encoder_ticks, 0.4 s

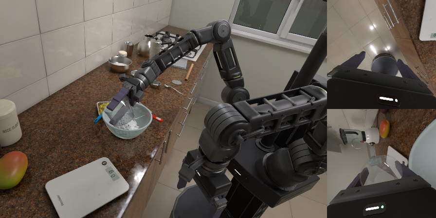R joints 25 14 14 109 77 31 -39, 656 -185 179, 75 56 -36, -20 -33 -92, 93. L joints -27 26 -25 78 -10 80 6, 549 198 157, 0 0 -100, 0 -100 0, 110. Torso joints 539. Camera 839 422 659, -44 -70 -56, -89 43 17
2329,2209,2202,3290,2926,2406,1600,93,1735,2343,1764,2940,1939,2953,2122,110,539

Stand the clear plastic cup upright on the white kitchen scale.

2255,2295,2311,3224,2959,2110,1301,90,1735,2343,1764,2939,1939,2955,2121,110,538
